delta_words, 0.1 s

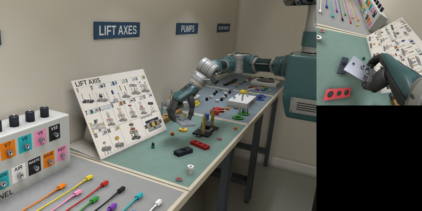R 114 388 1208, 0 100 -1, -95 0 -32, 51, tips 15 15 124, 24 80 125, 7 80 126, -10 43 56, -22 42 51. Base. Camera 504, 1 27 96, 100 -5 0

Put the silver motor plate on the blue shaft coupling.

R right 33 up 12 away 46 cw 12 tipright 1 close 15t501521496i499490499m499488497r500500500l500500500 B500500500
